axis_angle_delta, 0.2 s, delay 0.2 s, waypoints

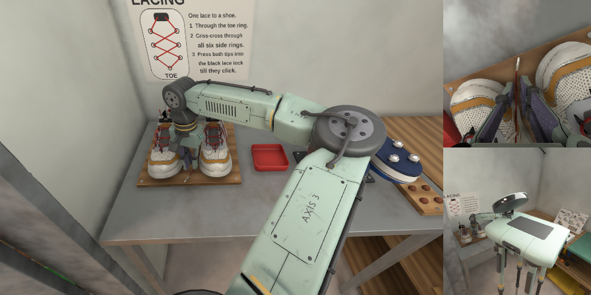R 701 -63 56, 0 0 -100, 60 80 0, 13. Base. Head -17 41. Camera 236 -25 523, 72 -22 -66, -29 -96 0

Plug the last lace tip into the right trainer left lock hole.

position: -0.3 0.0 -2.4; rotation: 0.07 0.23 -0.97 2.1; gripper: 0.0
base: 0.0 0.0 0.0
head: 0.5 -0.1
